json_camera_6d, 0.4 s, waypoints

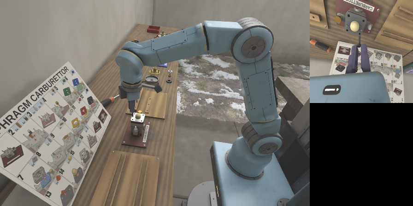R -85 18 666, -8 79 61, 38 59 -71, 8. Camera 579, 8 -79 -60
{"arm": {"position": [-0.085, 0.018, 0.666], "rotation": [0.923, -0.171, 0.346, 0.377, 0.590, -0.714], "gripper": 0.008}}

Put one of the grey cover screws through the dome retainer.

{"arm": {"position": [-0.086, 0.026, 0.672], "rotation": [0.921, -0.174, 0.348, 0.380, 0.588, -0.714], "gripper": 0.007}}
